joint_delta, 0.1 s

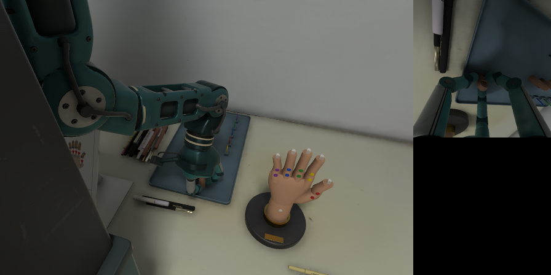R joints 31 -11 84 -10 -97 -21, 238 -102 25, 22 -3 -97, 96 -15 22, 16, tips 0 -17 153, 14 8 153, -14 8 153. Torso joints 837. Base. Camera -163 -214 553, 72 19 -67, 28 -96 3

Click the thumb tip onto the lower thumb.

R500501499500501500484t500521487i473484480m527484480 B500500500
